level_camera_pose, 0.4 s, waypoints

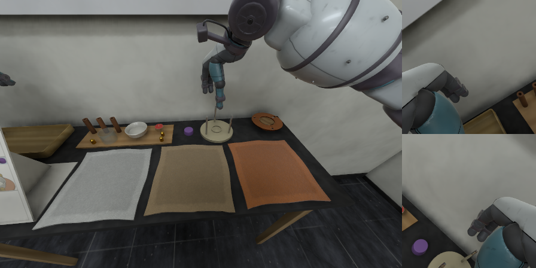R 41 210 432, 1 100 0, -30 1 95, 96, tips 22 0 153, 30 116 155, 6 117 154. L -597 153 346, 0 100 0, 9 0 -100, 119, tips 21 13 152, 30 -130 154, 6 -130 154. Base. Head -5 42. Camera 411, 0 67 74, 100 0 0
R510552358501600500470501595096t500500500i500500500m500500500 L351538336500600500509500400119t500500500i500500500m500500500 B500500500 E500500

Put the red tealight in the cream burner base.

R494557359500600500449500586064t500517500i500484500m500482500
